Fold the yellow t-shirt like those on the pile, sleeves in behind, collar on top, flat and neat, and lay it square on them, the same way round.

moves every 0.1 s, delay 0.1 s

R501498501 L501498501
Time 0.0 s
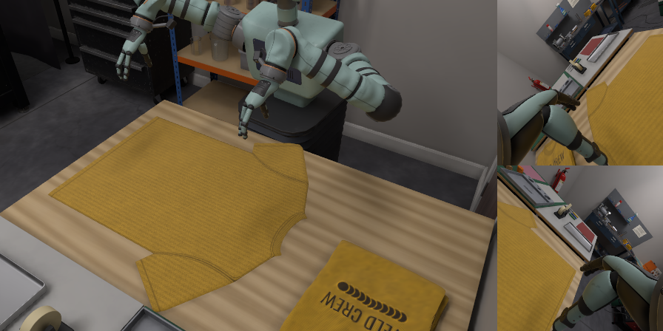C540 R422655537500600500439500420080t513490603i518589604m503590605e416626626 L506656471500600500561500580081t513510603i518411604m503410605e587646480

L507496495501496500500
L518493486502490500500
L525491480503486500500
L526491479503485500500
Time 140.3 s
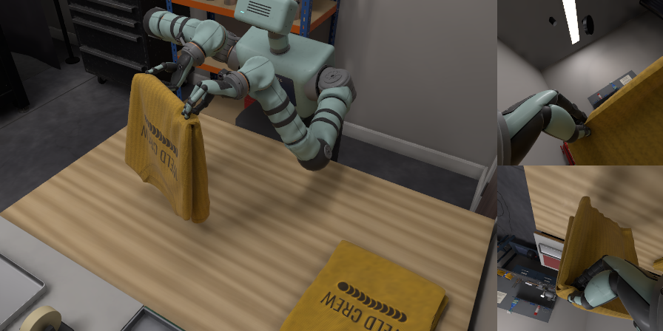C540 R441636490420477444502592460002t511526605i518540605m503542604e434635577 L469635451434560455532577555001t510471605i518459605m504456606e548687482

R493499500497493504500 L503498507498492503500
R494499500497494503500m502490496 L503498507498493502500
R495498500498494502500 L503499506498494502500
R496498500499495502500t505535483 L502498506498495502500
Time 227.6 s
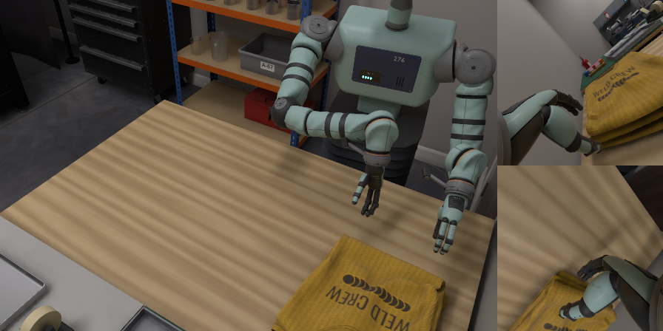C540 R574700444452552429556580521062t512502605i518577606m503577606e530674513 L613698414480593470530535589064t513499605i518422606m503422605e663712493

R496474499498501502500i500507498 L494474499504500497500
R495474498498501501500i500503499 L493473498504500497500
R494474497498500501500 L493473496504500496500
R493473496498500502500 L491474496504500496500
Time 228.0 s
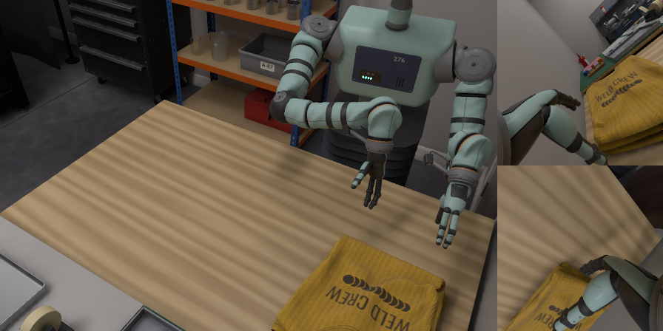C540 R573689443450549428554582518080t512489603i518588604m503589606e529668511 L611688413484596476531528591081t513510603i518413605m503410605e655706484

R492474495498500502500 L490474496505500497500e485476479
R492475495497500502500 L491475495504500497500e491474478
R492476494 L491476494504500497500e489475481
R492478494498500501500 L491477494504500497500
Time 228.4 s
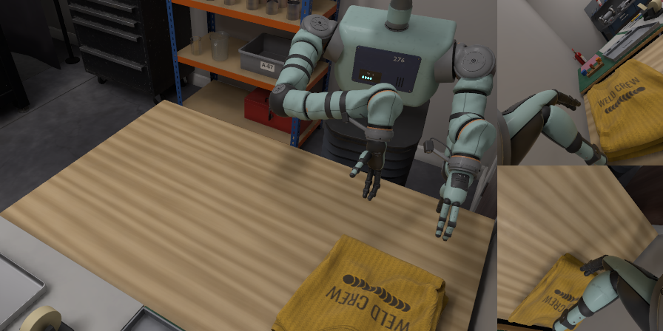C540 R569678440449545426552584515080t512489603i518589604m503589606e528661509 L607678410489598483533519593081t513511603i518413605m503410605e648696475

R491480494498500502500 L491479494503500497500
R491482494498500502500e502494498 L491481495503500498500
R493484495498500501500 L492484496503500498500
R495487496 L494487497502500498500
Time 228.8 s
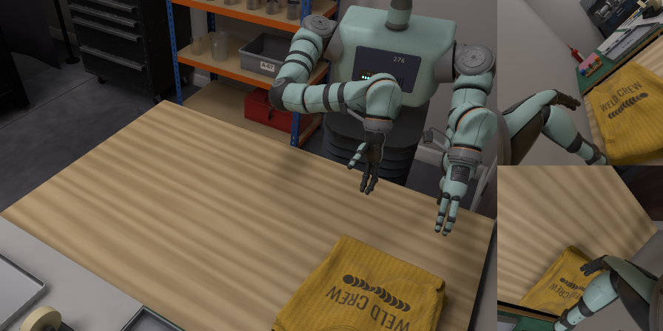C540 R566669436448542425550585513080t512489603i518589604m503589606e528657508 L603669407493599490533512594081t513511603i518413605m503410605e641686470

R497492499 L497492499
L499496501
hold
R500498501
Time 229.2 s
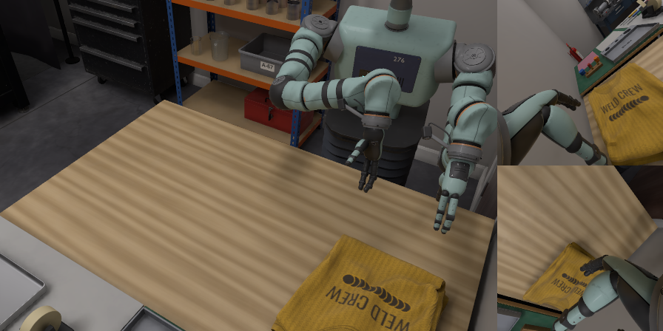C540 R564666435448541425550586512080t512489603i518589604m503589606e528655508 L602666405494600492534510594081t513511603i518413605m503410605e639681468

hold
hold
hold
hold
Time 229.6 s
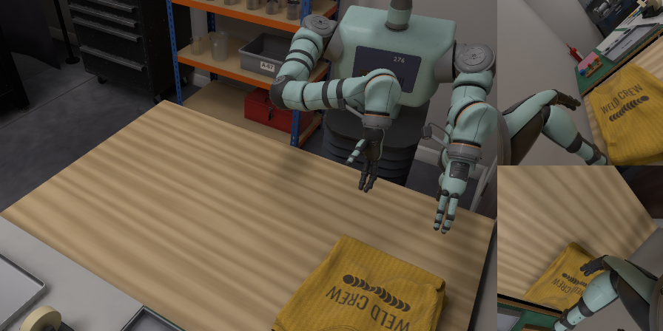C540 R564666435448541425550586512080t512489603i518589604m503589606e529655508 L602666405494599492533510594081t513511603i518413605m503410605e639682468

hold
hold
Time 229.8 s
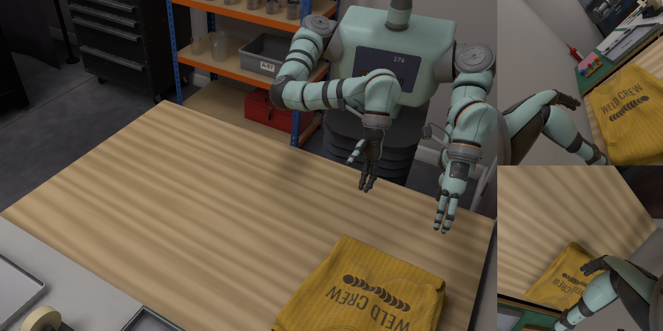C540 R564666435448541425550586512080t512489603i518589604m503589606e529655508 L602666405494599492533510594081t513511603i518413605m503410605e639682468

hold
hold
hold
hold
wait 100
done
